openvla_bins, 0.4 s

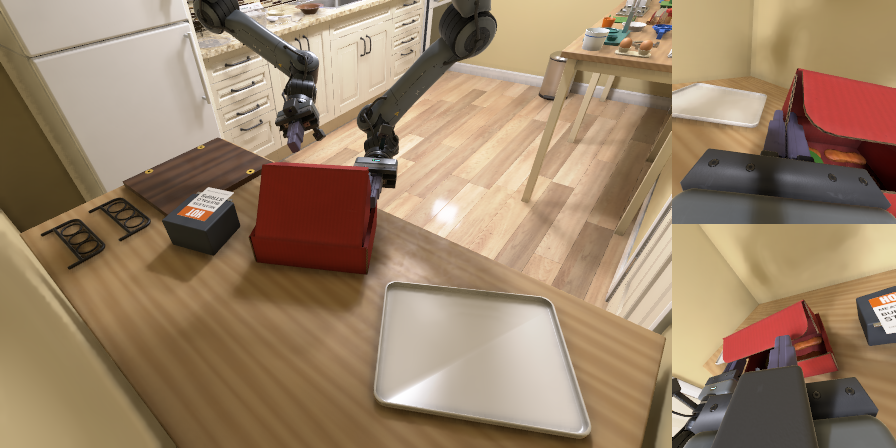R -95 -179 831, -2 77 -64, -92 23 32, 0. L 69 -52 764, -21 66 -72, -98 -10 20, 6. Base. Camera 1430, -6 -76 -64

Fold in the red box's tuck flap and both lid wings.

155 137 82 139 142 81 1 128 128 128 128 128 128 0 128 128 128
